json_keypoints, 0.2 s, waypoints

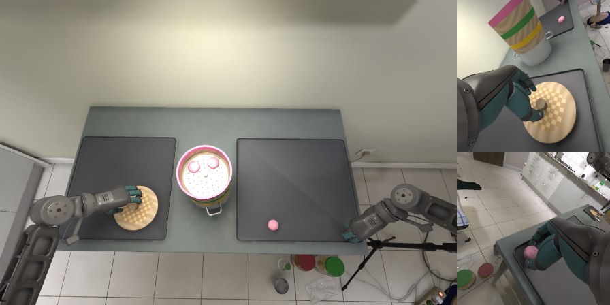R 231 -429 22, -9 -6 -99, -50 87 0, 30, tips 15 23 125, 24 68 126, 6 69 126, -10 40 66. L 315 334 75, 0 0 -100, -49 87 0, 47, tips 15 -15 124, 21 -78 125, 3 -77 125, -12 -78 122. Base. Head 0 69. Camera 216 0 818, 36 0 -93, 0 -100 0
{"right": {"points": [241.4, -422.4, 141.4, 243.3, -451.1, 22.2, 218.2, -407.3, 21.9], "thumb": [15.5, 22.7, 125.0], "index": [24.2, 67.7, 125.6], "middle": [6.4, 68.7, 125.8], "ring": [-9.8, 39.9, 65.7]}, "left": {"points": [314.6, 334.5, 195.0, 298.3, 363.5, 74.9, 331.6, 305.0, 75.1], "thumb": [14.9, -15.4, 124.1], "index": [21.4, -78.1, 125.1], "middle": [3.5, -77.3, 124.9], "ring": [-12.2, -78.2, 121.9]}, "base": [0.0, 0.0, 0.000], "head": [0.000, 1.200]}

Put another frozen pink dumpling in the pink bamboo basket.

{"right": {"points": [241.4, -422.3, 142.4, 239.5, -444.6, 23.2, 221.9, -413.8, 23.0], "thumb": [15.5, 27.7, 124.0], "index": [23.3, 66.7, 125.6], "middle": [6.4, 66.7, 124.8], "ring": [-9.8, 39.9, 65.8]}, "left": {"points": [314.6, 334.5, 195.0, 298.2, 363.5, 74.9, 331.5, 305.1, 75.1], "thumb": [14.7, -15.5, 124.1], "middle": [3.6, -76.6, 124.7], "ring": [-12.6, -78.7, 121.8]}}
